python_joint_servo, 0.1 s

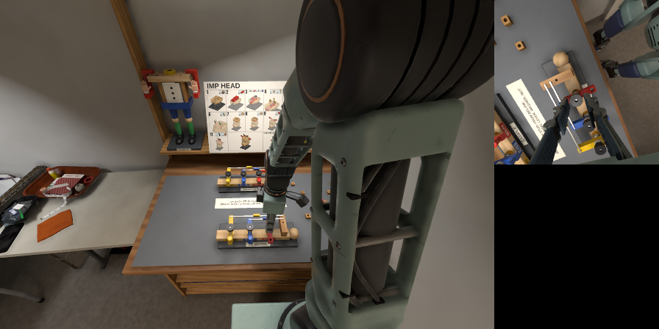R joints -26 15 -19 137 10 30 98, 343 47 993, -1 0 -100, -99 16 1, 33. Torso joints 446. Base. Camera 3 133 1588, 73 -2 -68, -2 -100 0
arm.servo_j([-0.456, 0.254, -0.334, 2.394, 0.175, 0.521, 1.710])
arm.gripper.move(0.033)
torso.move(0.446)
base.move(0.000, 0.000, 0.000)

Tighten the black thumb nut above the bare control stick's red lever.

arm.servo_j([-0.358, 0.247, -0.227, 2.393, 0.111, 0.518, 1.258])
